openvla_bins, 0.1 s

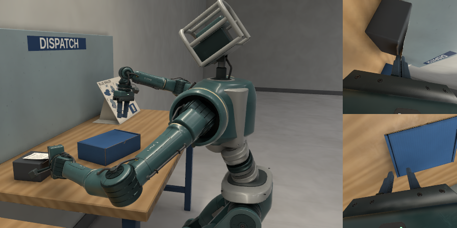R -242 6 1502, -10 99 11, -49 5 -87, 35. L -448 164 1143, -52 -2 85, -9 -99 -8, 0. Base. Camera 515, 2 -97 -23

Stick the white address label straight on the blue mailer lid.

128 128 128 128 128 128 81 128 119 126 128 129 123 0 128 128 128
